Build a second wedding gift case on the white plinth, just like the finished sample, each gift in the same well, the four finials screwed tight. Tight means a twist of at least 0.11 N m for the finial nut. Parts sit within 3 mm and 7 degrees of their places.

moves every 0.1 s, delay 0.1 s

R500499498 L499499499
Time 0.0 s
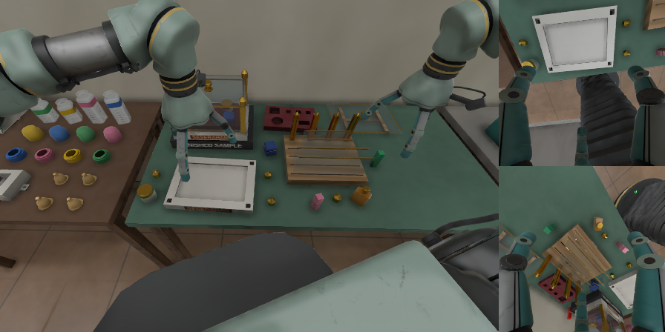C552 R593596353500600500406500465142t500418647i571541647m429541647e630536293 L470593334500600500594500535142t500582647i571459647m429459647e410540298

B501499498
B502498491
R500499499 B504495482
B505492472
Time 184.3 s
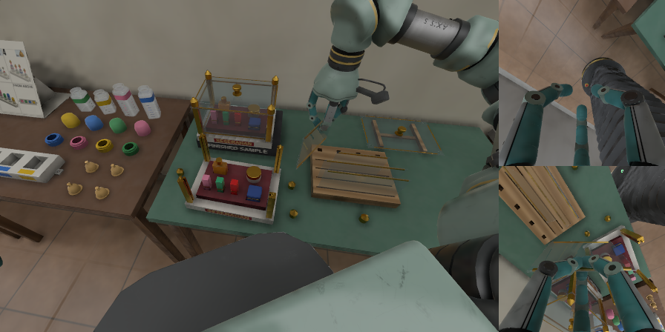C552 R545586348500600499407500464000t500495645i505503646m492505646e610541320 L397588264500600500547500588035t500525646i521487647m478487647e358537206

R441491474499462501500
R453498479499471501500
R466505485500478501500
R479513490500487501500
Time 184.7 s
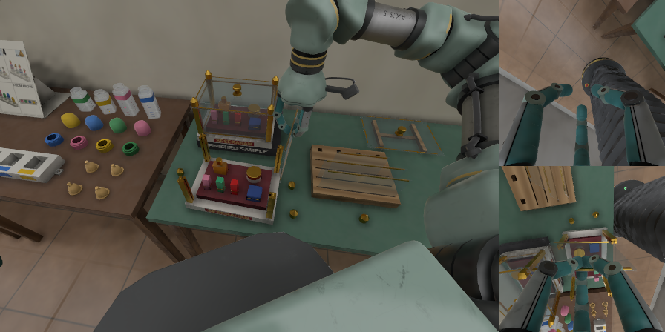C552 R527584341501600498428499431000t500495645i505503646m492505646e596538330 L397588264500600500547500588035t500525646i521487647m478487647e358537206

R490516494500493501500
R496513497
hold
hold
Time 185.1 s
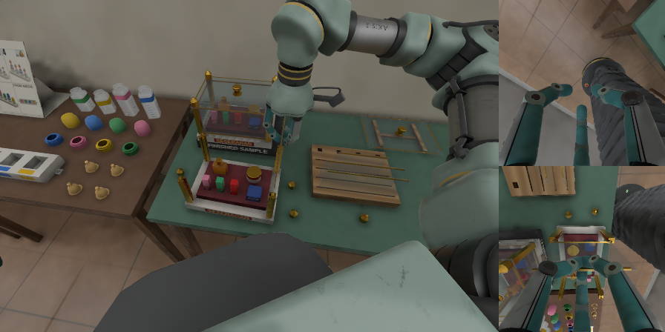C552 R523588339500600498434498425000t500495645i505503646m492505646e591540332 L397588264500600500547500588035t500525646i521487647m478487647e358537206

hold
hold
R501502498500501500500
R501505497500502500500
R501506497
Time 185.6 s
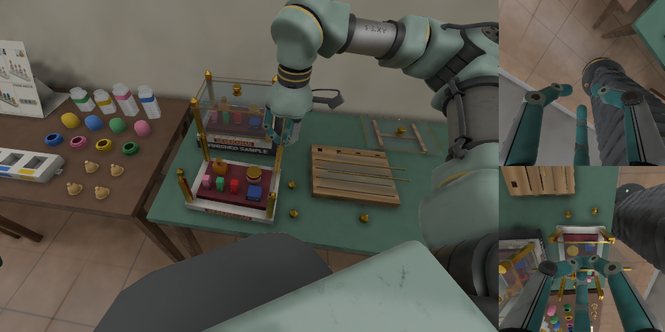C552 R522589339500600498434498425000t500495645i505503646m492505646e591541332 L397588264500600500547500588035t500525646i521487647m478487647e358537206

R501506498
R501506499
R501506499
hold
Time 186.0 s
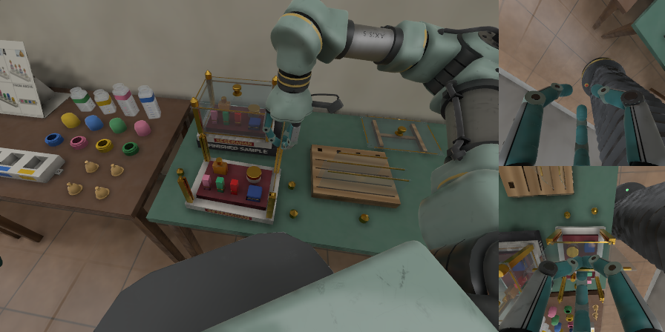C552 R522591339500600498433498426000t500495645i505503646m492505646e592542332 L397588264500600500547500588035t500525646i521487647m478487647e358537206

hold
hold
hold
R500506499
R500513499
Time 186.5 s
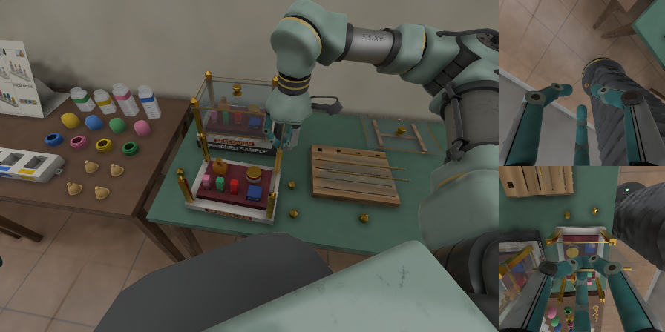C552 R523592339500600498433498426000t500495645i505503646m492505646e592543332 L397588264500600500547500588035t500525646i521487647m478487647e358537206

R501524499
R501531499
R501535499
R500537499
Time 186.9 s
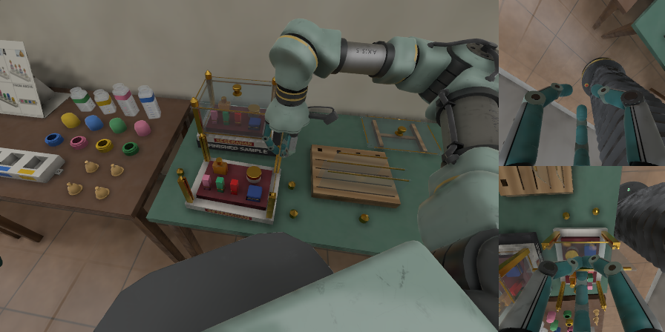C552 R523600339500600498433498426000t500495645i505503646m492505646e592546332 L397588264500600500547500588035t500525646i521487647m478487647e358537206

R501538499
R501538499
R501538499
R501535499
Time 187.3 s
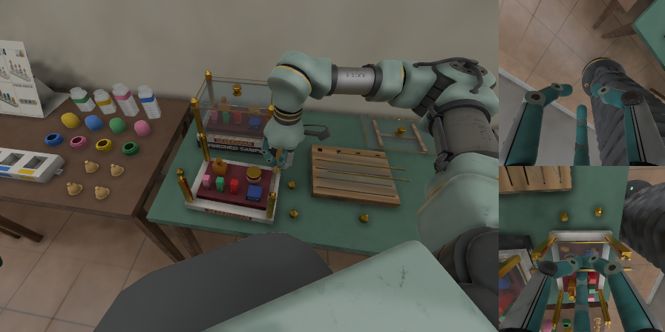C552 R523612339500600498433498426000t500495645i505503646m492505646e592553332 L397588264500600500547500588035t500525646i521487647m478487647e358537206

R500528499
R500520499
hold
Rt500528477m537479462
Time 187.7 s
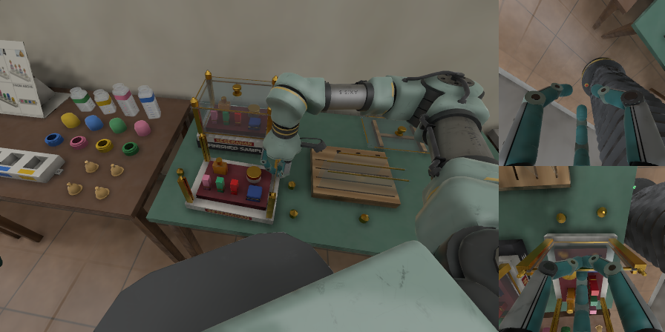C552 R522620339500600498433498426000t500495645i505503646m492505646e592559332 L397588264500600500547500588035t500525646i521487647m478487647e358537206

Rt500519485i474485474m529484475
Rt500500497i494497493m509495493
Rt500487501i511507500m493504500
Rt500486502i513508502m490506501
Rt500487503i512508503m489507502
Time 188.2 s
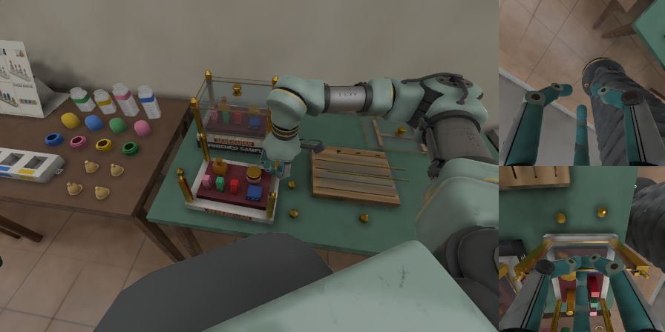C552 R522621339500600498433498426002t500491644i507502644m490505645e592560332 L397588264500600500547500588035t500525646i521487647m478487647e358537206

Rm493505502
Rt500498501i503502501m498502501
Rm501500500
hold
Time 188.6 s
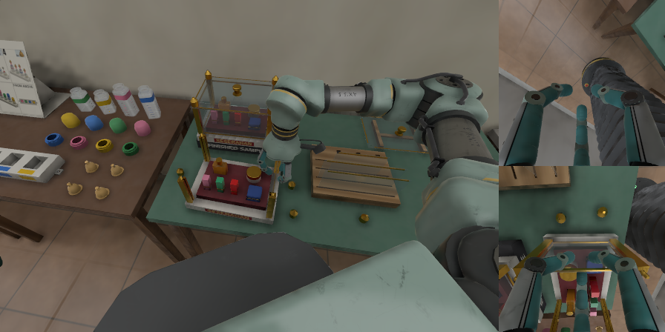C552 R522621339500600498433498426027t500479647i518510647m481511647e592560332 L397588264500600500547500588035t500525646i521487647m478487647e358537206

hold
R501491499
R501482499500499500500
R505470500500497500500
R511465500500492500500
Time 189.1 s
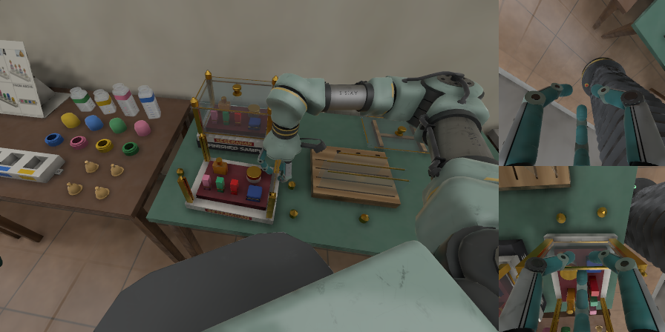C552 R523619339500600498433498426026t500479647i518510647m482511647e592559332 L397588264500600500547500588035t500525646i521487647m478487647e358537206

R526471500501483501500
R541482500501472501500
R560494500501459501500
R574501500501448501500
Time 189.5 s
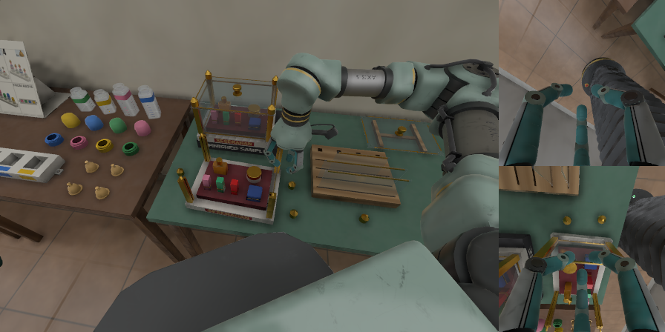C552 R529610339500600498445499417026t500479647i518510647m482511647e598553329 L397588264500600500547500588035t500525646i521487647m478487647e359537206

R582505501501443501500e564485446 Le500500501
R584506500501441501500e559489442
R584507500501441500500e554493440
R583507500501441500500
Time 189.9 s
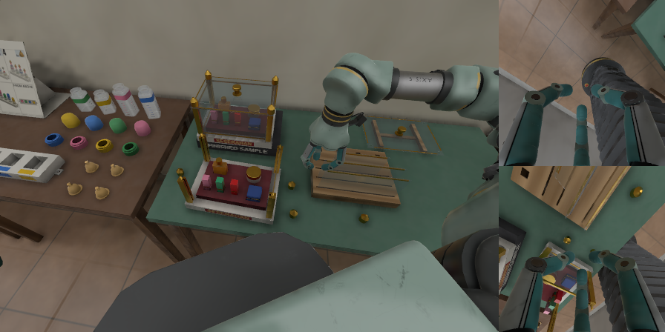C552 R552611340499600499498499400026t500479647i518510647m482511647e617548314 L397588264500600500547500588035t500525646i521487647m478487647e358537206

R579507499501443500500
R572506499501448500500
R559504499501458500500
R543502499501469499500
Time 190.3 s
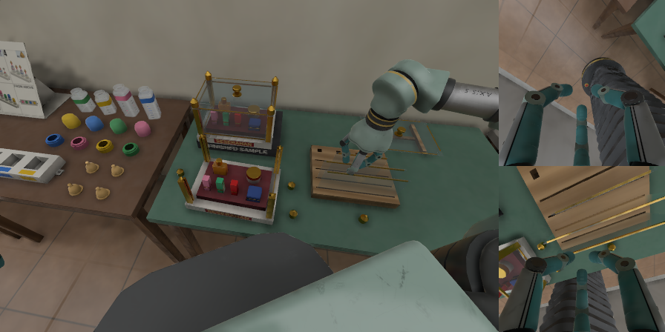C552 R574617344499600500556500417026t500479647i518510647m482511647e629551300 L395591267500600500546500589035t500525646i521487647m478487647e357540209

R528501499501480499500
R515500500500489499500
hold
R502500499500498500500
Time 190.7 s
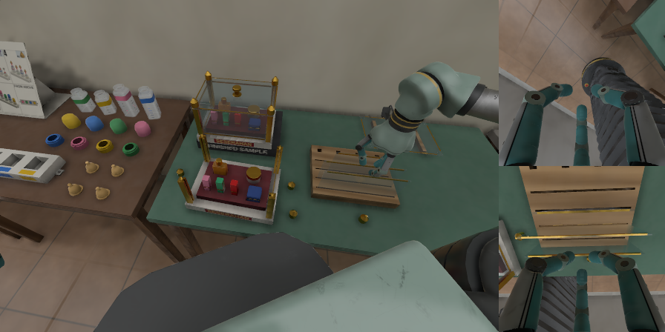C552 R585618344500600500577500436026t500479647i518510647m482511647e632552292 L395591267500600500546500589035t500525646i521487647m478487647e357540209

hold
hold
hold
R500505499
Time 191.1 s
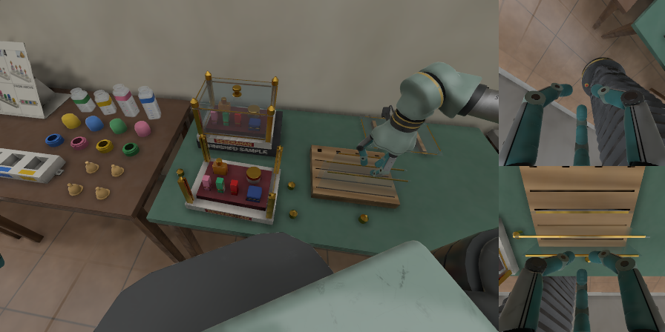C552 R586618344500600500578500437026t500479647i518510647m482511647e633552292 L395591267500600500546500589035t500525646i521487647m478487647e357540209

R499512499500499500500
R499522498
R499528498
R500526498
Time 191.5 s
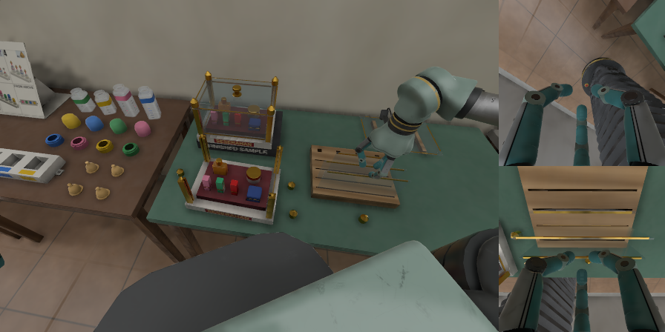C552 R586621344500600500578500438026t500479647i518510647m482511647e632552292 L395591267500600500546500589035t500525646i521487647m478487647e357540209

R500520498
R500512499
hold
hold
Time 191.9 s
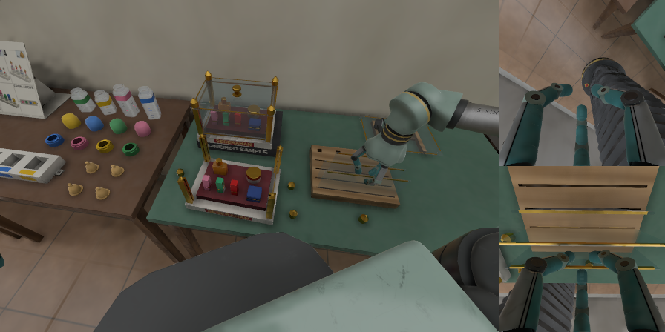C552 R586628344500600500578500438026t500479647i518510647m482511647e632553293 L395591267500600500546500589035t500525646i521487647m478487647e357540209

Rt500505500i496498500m503498500
Rt500506500i495497500m504497500
Rt500506500
Rt500506500i495497500m504497500
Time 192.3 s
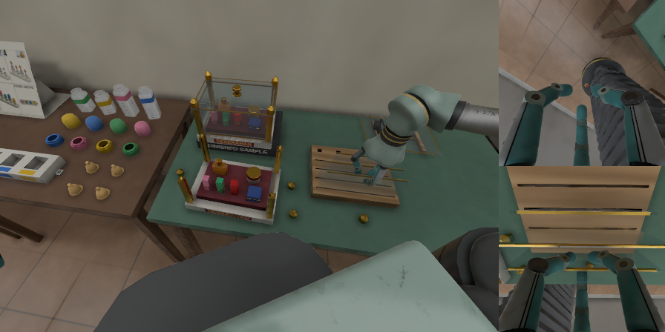C552 R586629344500600500579500438021t500482647i516509647m484509647e632553294 L395591267500600500546500589035t500525646i521487647m478487647e357540209

Rt500506500i495497500m504498500
Rt500506500i495497500m504498500
Rt500506500i495497500m505498500
Rt500506500i495497500m505498500
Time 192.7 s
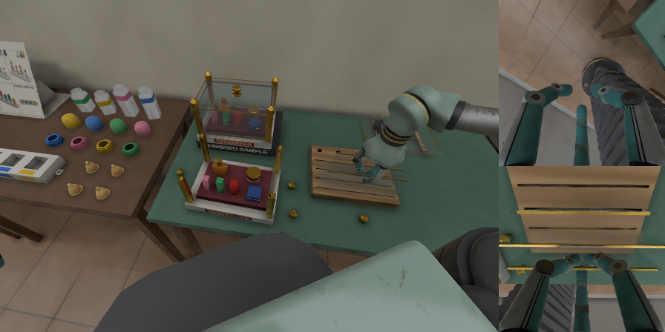C552 R586629344500600500579500438008t500490647i511506647m488507647e632553294 L395591267500600500546500589035t500525646i521487647m478487647e357540209

Ri495497499m501500499
Rt500508495i491495494m509495494
Rt500520486i476486480m525485481
R501495499t500530476i465480464m536478466
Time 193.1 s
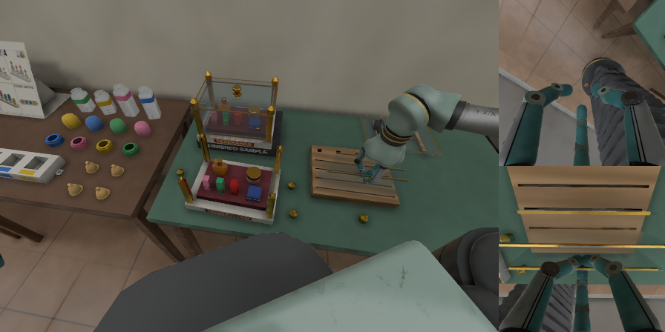C552 R586629344500600500579500438001t500494647i506504647m490507646e632553294 L395591267500600500546500589035t500525646i521487647m478487647e357540209

R500489499t500532474i464479460m538477461
R500479499m537478462
R500473499t500530475i465479461
R500472499
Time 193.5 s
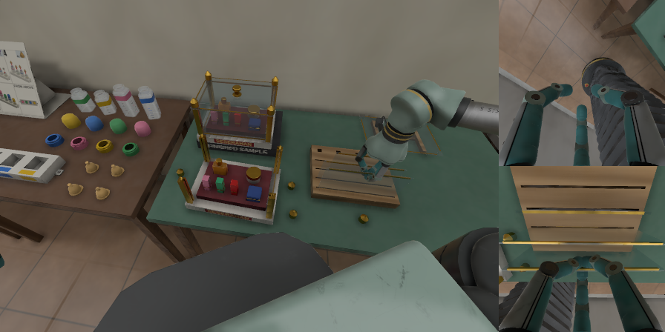C552 R586625344500600500579500438000t500495645i505503645m492506645e632553293 L395591267500600500546500589035t500525646i521487647m478487647e357540209

R500476499
R500484499
hold
hold
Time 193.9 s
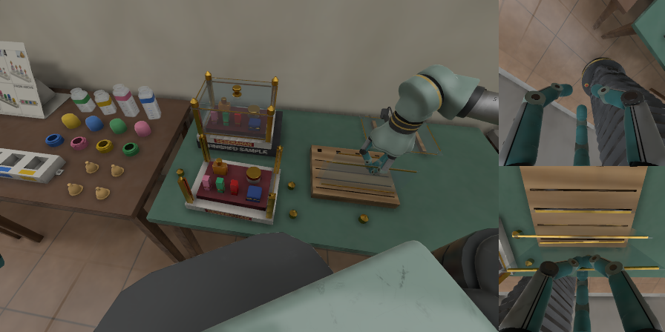C552 R586619344500600500579500438000t500495645i505503645m492506645e633552292 L395591267500600500546500589035t500525646i521487647m478487647e357540209

hold
hold
R495494501
R487488503
R473476508
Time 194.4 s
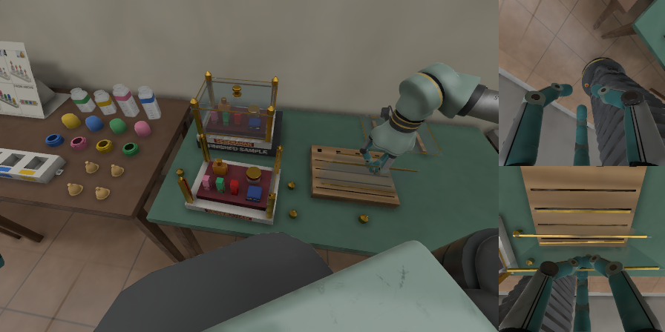C552 R585618344500600500578500438000t500495645i505503645m492506645e632552292 L395591267500600500546500589035t500525646i521487647m478487647e357540209

R459464511500501500500
R446452515e473486546 Le500500499
R438445517500502499500e466480553
R433443518e457473557
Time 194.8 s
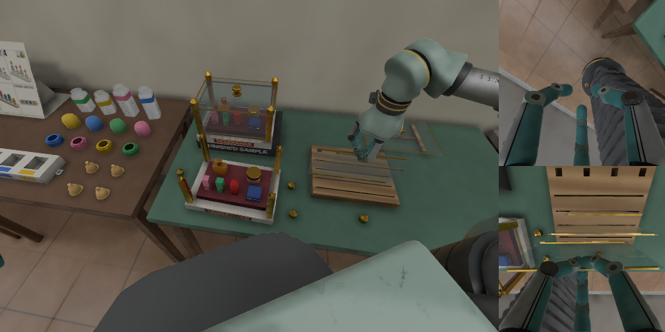C552 R572607348499600500578501437000t500495645i505503645m492506645e628550301 L395591267500600500546500589035t500525646i521487647m478487647e357540209

R429444519
R424455520500502500500
R418466521500502500500
R414478523
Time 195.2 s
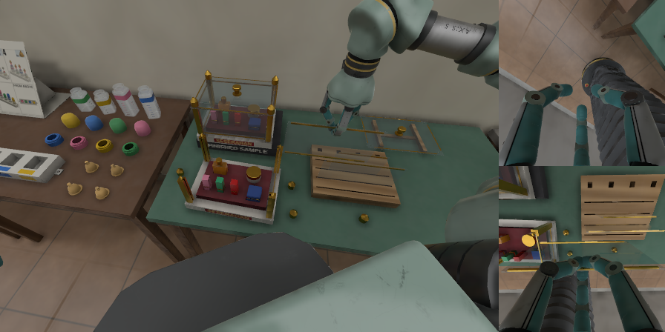C552 R553588350500600500576500435000t500496645i505503645m492506645e616539314 L397588264500600500547500588035t500525646i521487647m478487647e358537206

R411486524500502500500
R410492524
R411495524501502500500
R413497523501502500500
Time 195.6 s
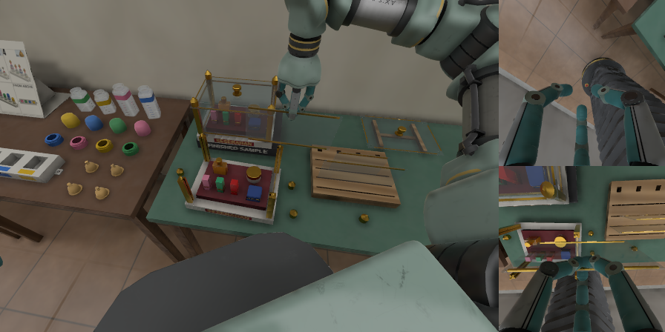C552 R526583358501600499575499434000t500496645i505503645m492506645e593533330 L397588264500600500547500588035t500525646i521487647m478487647e358537206

R418499522
R432504517501501500500
R449510513
R469515508501501500500
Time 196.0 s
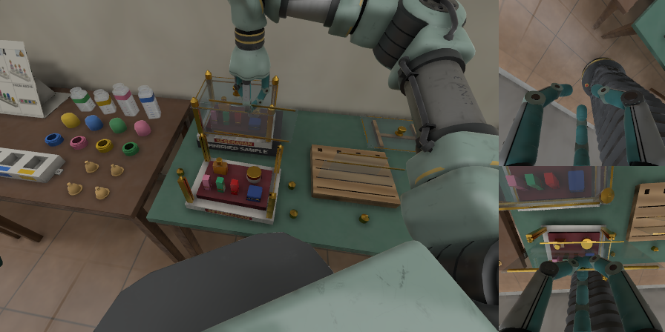C552 R501584365502600500574499433000t500496645i505503645m492506645e567532339 L397588264500600500547500588035t500525646i521487647m478487647e359537206

R484517504
R494514501
hold
hold
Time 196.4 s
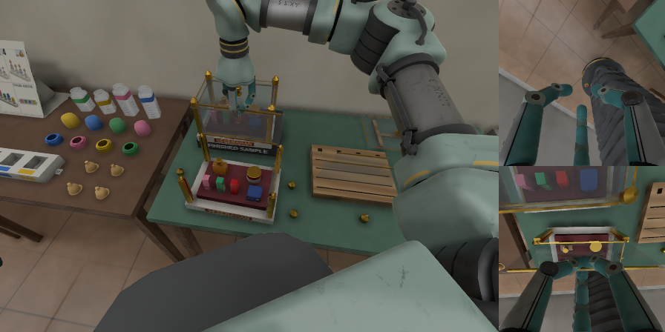C552 R495589367502600500573499432000t500496645i505503645m492506645e559535341 L397588264500600500547500588035t500525646i521487647m478487647e359537206

hold
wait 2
R502501499500501500500
R502503499
R502505499
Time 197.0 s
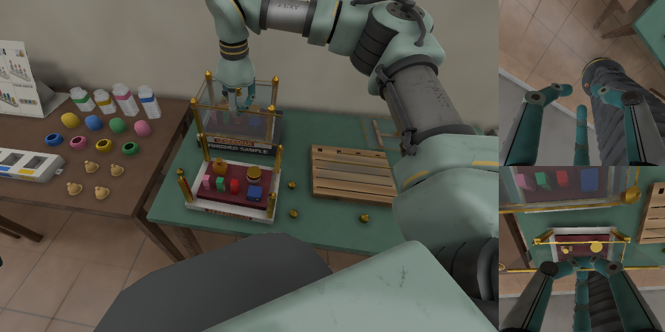C552 R495589367502600501573499432000t500496645i505503645m492506645e559535341 L397588264500600500547500588035t500525646i521487647m478487647e358537206

R502505499
R502505499
R501504499
R501503499
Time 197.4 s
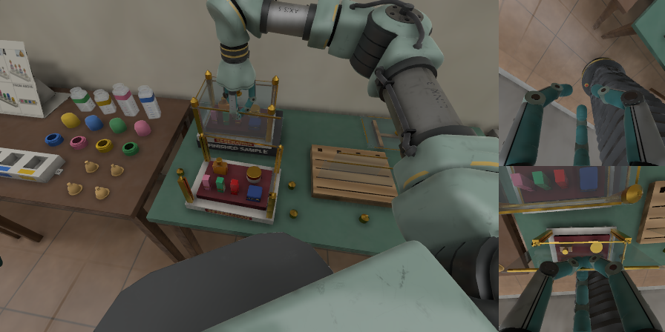C552 R495591367502600500573499432000t500496645i505503645m492506645e560536341 L397588264500600500547500588035t500525646i521487647m478487647e358537206

hold
hold
hold
R501505499
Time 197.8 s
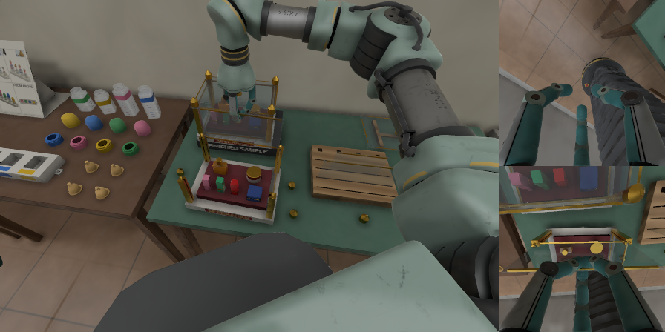C552 R495592367502600501573499432000t500496645i505503645m492506645e560537341 L397588264500600500547500588035t500525646i521487647m478487647e359537206

R501513499
R501523499
R501531499
R501535499
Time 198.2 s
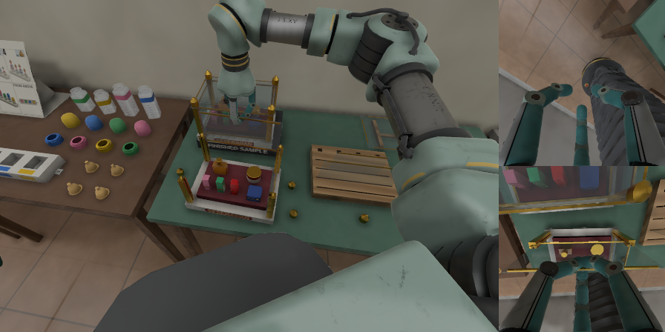C552 R495597367502600501573499431000t500496645i505503645m492506645e560539341 L397588264500600500547500588035t500525646i521487647m478487647e359537206

R501537499
R501538499
R501538499
R501537499
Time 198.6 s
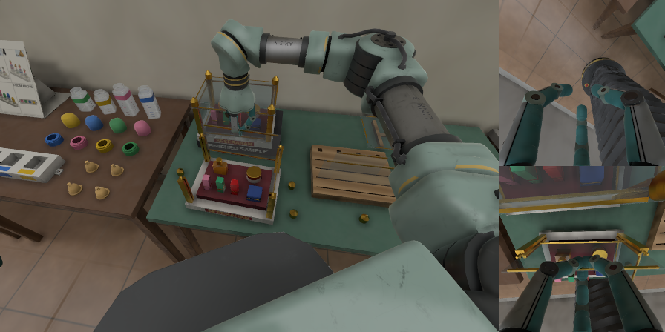C552 R495608367502600500573499432000t500496645i505503645m492506645e560546342 L397588264500600500547500588035t500525646i521487647m478487647e358537206

R500535499
R500528499
R500519499
R501510499
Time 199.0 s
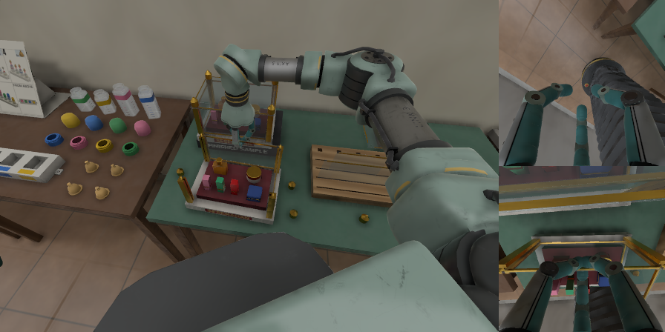C552 R495619367502600500573499432000t500496645i505503645m492506645e560553341 L397588264500600500547500588035t500525646i521487647m478487647e358537206

Rt500524483i471483473m530482474
Rt500509495i489493493m512493493
Rt500499500i501500500m499500500
Rt500498500i502501500m498501500
Rt500497500i502502500m498501500
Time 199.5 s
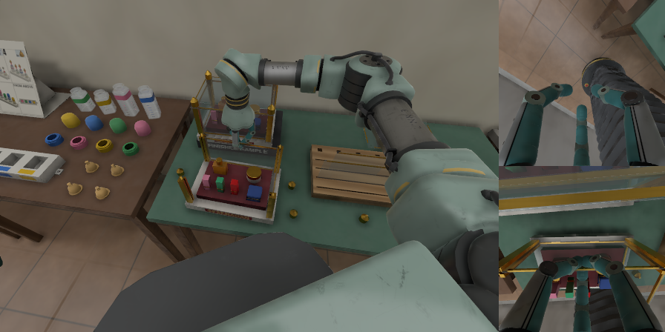C552 R495620367502600501573499431001t500494646i506504646m490507646e560555342 L397588264500600500547500588035t500525646i521487647m478487647e358537206

Rt500497499i503502499m497502499
Rt500487500i509505500m491505500
Rt500485500i510506501m490505500
Rt500490501m494503501
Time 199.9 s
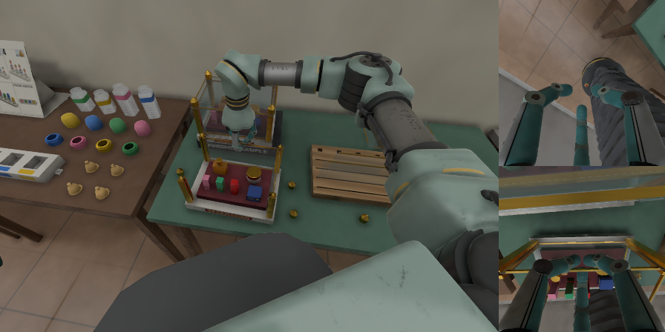C552 R495621367502600500573499432015t500486646i512507645m485510646e560555341 L397588264500600500547500588035t500525646i521487647m478487647e358537206

Ri504502501m499500501
hold
hold
hold
R500492499
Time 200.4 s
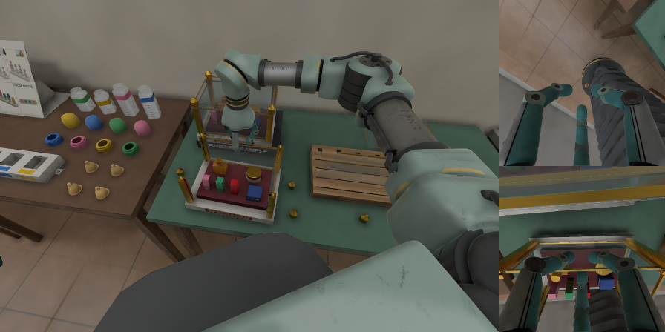C552 R495621367502600501573499432026t500479646i517510646m482511647e560555341 L397588264500600500547500588035t500525646i521487647m478487647e358537206

R501484499
R505472498
R513465497
R530467494
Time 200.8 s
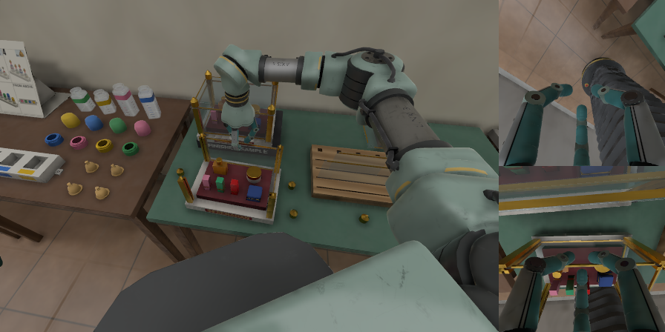C552 R495617367502600501573499432026t500479646i518510646m482511647e560553341 L397588264500600500547500588035t500525646i521487647m478487647e359537206

R547475491500499500500
R566485488e563495487
R578492485500498501500e574499479
R585496484499498501500
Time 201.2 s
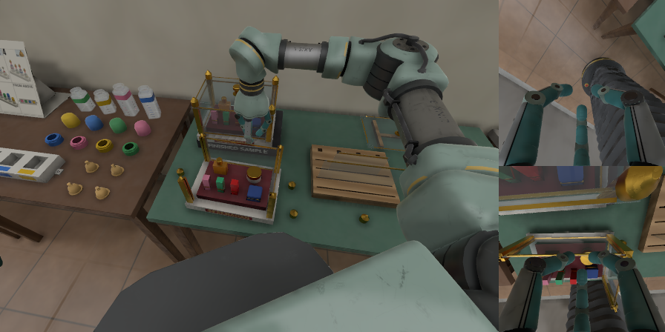C552 R501609370502600501574499433026t500479646i518510646m482511647e566548345 L392588268500600500546500589035t500525646i521487647m478487647e354537210

R587500483
R588503483499498500500
R588506483
R588508483500498500500
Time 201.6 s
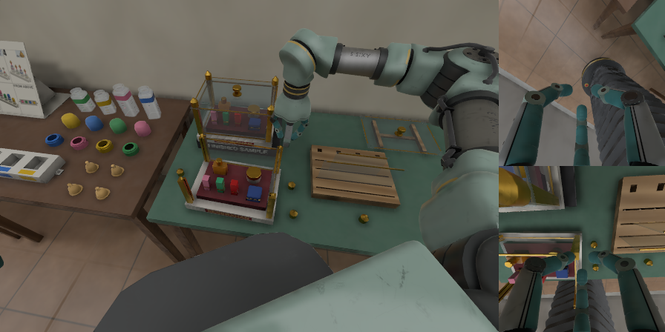C552 R531611364500600501575500434026t500479646i518510646m482511647e594551334 L395591267500600500546500589035t500525646i521487647m478487647e357540209

R587509483500498500500
R587509483
R586509483499498500500
R582509484
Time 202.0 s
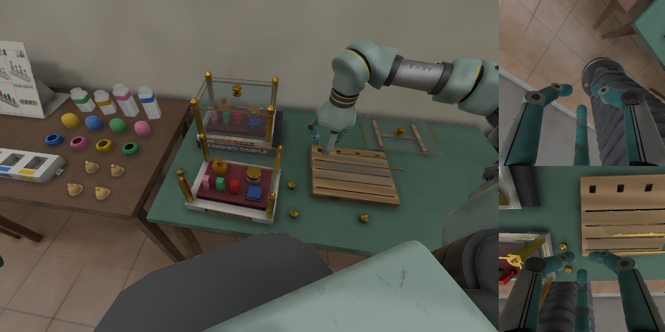C552 R558614359500600501576500436026t500479646i518510646m482511647e615551318 L395591267500600500546500589035t500525646i521487647m478487647e357540209

R574508485
R558506488500499500500
R542504491
R524502495
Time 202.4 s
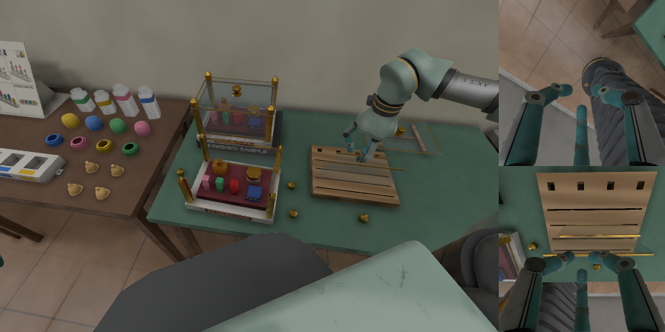C552 R581617355500600500577500437026t500479646i518510646m482511647e627552302 L395591267500600500546500589035t500525646i521487647m478487647e357540209

hold
hold
hold
hold
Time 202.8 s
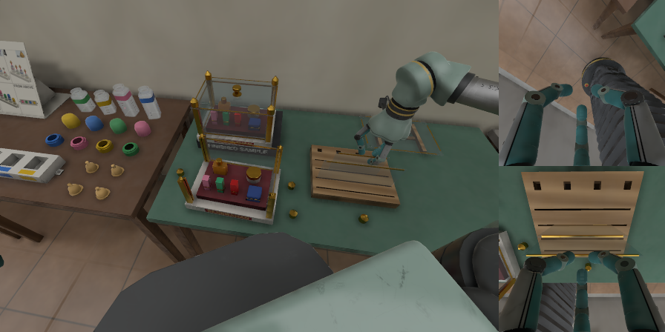C552 R587618354500600500578500437026t500479646i518510646m482511647e630552298 L395591267500600500546500589035t500525646i521487647m478487647e357540209

R500505499
R500512498
R500522498
R500528498
R500526499
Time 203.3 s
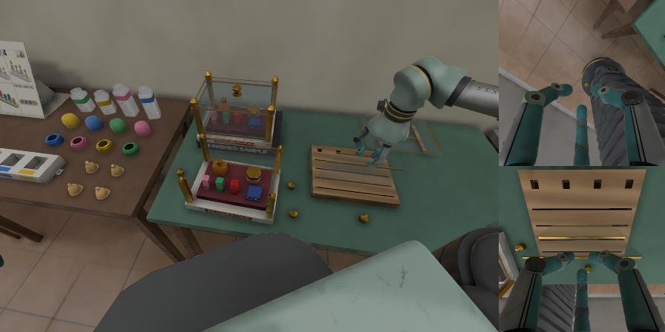C552 R587621354500600500578500437026t500479646i518510646m482511647e629552298 L395591267500600500546500589035t500525646i521487647m478487647e357540209

R500521499
hold
R500506499
hold
